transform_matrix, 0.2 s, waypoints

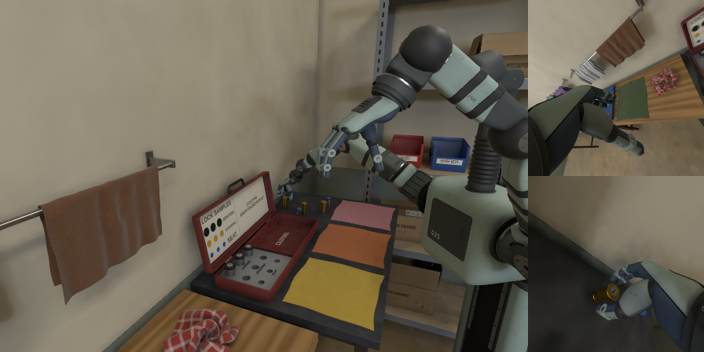R 418 -713 49, 0 1 -100, 60 -80 -1, 45, tips 13 10 105, 20 68 105, 5 68 106, -8 34 55. L 520 212 472, 0 0 -100, -100 0 0, 81, tips 13 10 103, 18 -89 104, 3 -89 105, -11 -90 102. Base. Camera 734 672 616, -14 -94 -30, -99 16 -2
right matrix: 0.800 0.600 -0.001 0.418 0.600 -0.800 0.007 -0.713 0.004 -0.006 -1.000 0.049; gripper: 0.045; thumb: 0.013 0.010 0.105; index: 0.020 0.068 0.105; middle: 0.005 0.068 0.106; ring: -0.008 0.034 0.055
left matrix: 0.000 -1.000 -0.002 0.520 -1.000 0.000 0.001 0.212 -0.001 0.002 -1.000 0.472; gripper: 0.081; thumb: 0.013 0.010 0.103; index: 0.018 -0.089 0.104; middle: 0.003 -0.089 0.105; ring: -0.011 -0.090 0.102
base: 0.000 0.000 0.000

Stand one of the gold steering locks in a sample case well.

right matrix: 0.800 0.600 -0.001 0.418 0.600 -0.800 0.007 -0.713 0.003 -0.006 -1.000 0.049; gripper: 0.036; thumb: 0.013 0.015 0.105; index: 0.020 0.063 0.105; middle: 0.005 0.062 0.106
left matrix: 0.000 -1.000 -0.001 0.520 -1.000 0.000 0.000 0.212 0.000 0.001 -1.000 0.472
